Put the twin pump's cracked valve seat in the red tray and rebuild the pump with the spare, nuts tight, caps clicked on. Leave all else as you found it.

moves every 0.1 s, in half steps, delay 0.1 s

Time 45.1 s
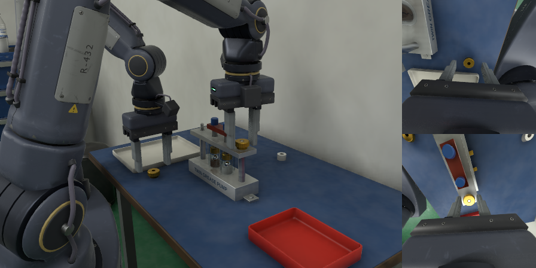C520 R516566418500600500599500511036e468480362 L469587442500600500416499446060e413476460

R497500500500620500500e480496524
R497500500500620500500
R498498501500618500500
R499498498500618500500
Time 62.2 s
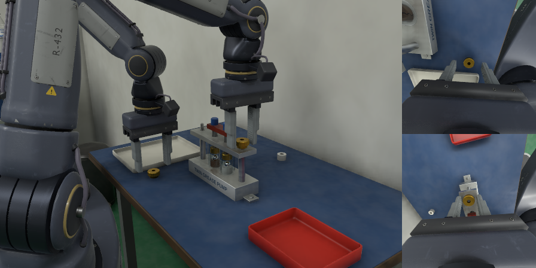C520 R516566418500600500403500477036e452481382 L469587442500600500416499446060e413476460

R499498498502622499500
R499500498500622500500
R499500498500612500500
R497500500500570500500
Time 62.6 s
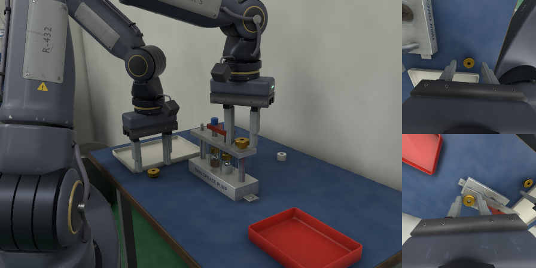C520 R516566418500600500421500562036e445485393 L469587442500600500416499446060e413476460

R497498500500522500500
hold
R499498498500500500500
R499500498500500500480
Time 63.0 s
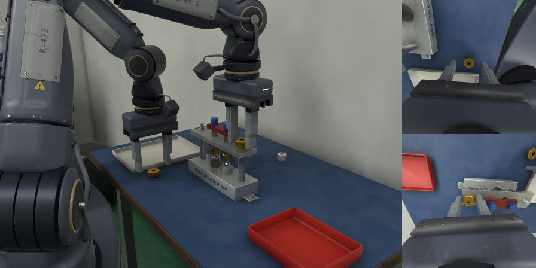C520 R516566418500600500435500576036e445485394 L469587442500600500416499446060e413476460

hold
hold
hold
hold
hold
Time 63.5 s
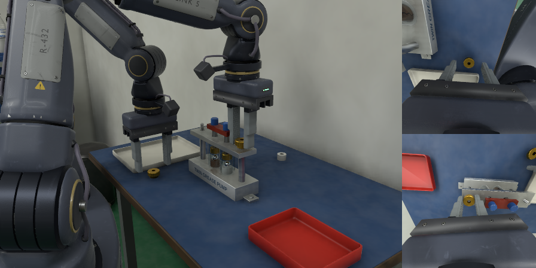C520 R516566418500600500435500576027e445485394 L469587442500600500416499446060e413476460

R499498498500492500500
R499498498500452500500
R499498498500410500500
R499498498500390500500
